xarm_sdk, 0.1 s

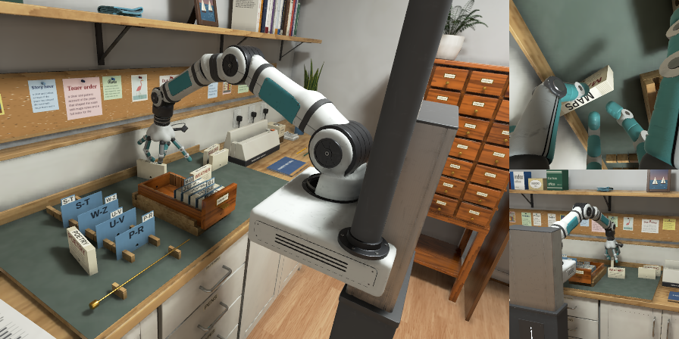R 790 -134 922, 15 -4 -99, -26 96 -8, 34, tips 0 -25 147, 113 -36 129, 15 20 146, -15 21 146, -113 -37 129. Base. Camera -109 714 1410, 44 -81 -39, -85 -51 10
arm.set_servo_cartesian([789.9, -134.4, 921.7, -175.2, 7.8, -164.0])
arm.set_gripper_position(183)
arm.move_thumb(0.0, -24.6, 146.5)
arm.move_index(112.6, -36.4, 129.0)
arm.move_middle(14.7, 20.4, 146.3)
arm.move_ring(-15.0, 20.5, 146.4)
arm.move_little(-112.7, -36.6, 129.2)
base.move(0.0, 0.0, 0.0)

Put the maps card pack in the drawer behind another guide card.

arm.set_servo_cartesian([790.9, -134.1, 914.8, -175.2, 7.8, -164.2])
arm.set_gripper_position(184)
arm.move_thumb(0.0, -24.7, 146.5)
arm.move_index(112.2, -36.1, 129.5)
arm.move_middle(14.8, 20.5, 146.2)
arm.move_ring(-15.0, 20.7, 146.4)
arm.move_little(-112.8, -36.6, 129.1)
base.move(-0.1, 0.0, 0.0)
